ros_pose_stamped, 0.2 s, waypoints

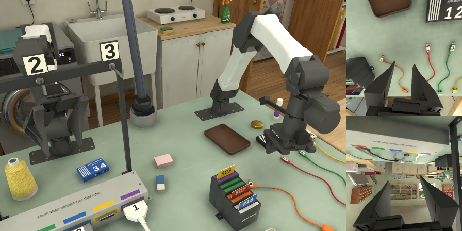R 287 -289 184, 80 21 -56, -37 91 -19, 75. L 408 258 83, 3 -7 -100, 24 97 -6, 45. Camera 856 -271 607, -76 35 -55, 41 91 1
right_pose: {position: {x: 0.2867, y: -0.2885, z: 0.1836}, orientation: {x: -0.214, y: 0.857, z: 0.004, w: 0.469}}
right_gripper: {position: 0.0750}
left_pose: {position: {x: 0.4082, y: 0.2581, z: 0.0832}, orientation: {x: 0.123, y: 0.992, z: -0.031, w: 0.020}}
left_gripper: {position: 0.0445}

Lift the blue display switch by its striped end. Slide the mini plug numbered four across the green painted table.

right_pose: {position: {x: 0.2678, y: -0.2801, z: 0.1793}, orientation: {x: -0.310, y: 0.835, z: -0.013, w: 0.455}}
left_pose: {position: {x: 0.4140, y: 0.2384, z: 0.0714}, orientation: {x: 0.163, y: 0.984, z: -0.044, w: 0.057}}
left_gripper: {position: 0.0375}
